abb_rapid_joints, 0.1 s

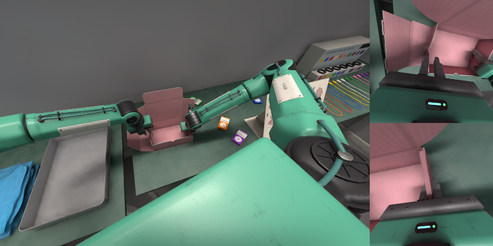R joints 82 52 -122 115 36 -59 101, 530 -284 20, 42 -9 -90, -23 -97 -1, 9. L joints 89 15 -109 98 77 -59 76, 553 -50 118, 15 -19 -97, -22 -96 15, 14. Torso joints 679. Base. Head -29 52. Camera 119 -37 683, 54 -30 -78, -48 -88 0
T_ROB_R: MoveAbsJ [81.8,51.7,-122.3,115.1,36.2,-59.2,101.0], vmax, fine, tool0;
T_ROB_R: g_MoveTo 9.4;
T_ROB_L: MoveAbsJ [88.7,15.0,-109.2,97.9,77.0,-59.2,75.7], vmax, fine, tool0;
T_ROB_L: g_MoveTo 14.3;
Set_torso [678.8];
Set_base [0.0,0.0,0.0];
Set_head [-28.7,51.6];

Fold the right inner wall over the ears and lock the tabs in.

T_ROB_R: MoveAbsJ [80.3,51.3,-122.4,114.3,32.5,-59.4,103.3], vmax, fine, tool0;
T_ROB_R: g_MoveTo 7.9;
T_ROB_L: MoveAbsJ [88.8,22.5,-104.7,97.5,87.6,-58.5,62.1], vmax, fine, tool0;
Set_base [0.0,-0.1,0.0];
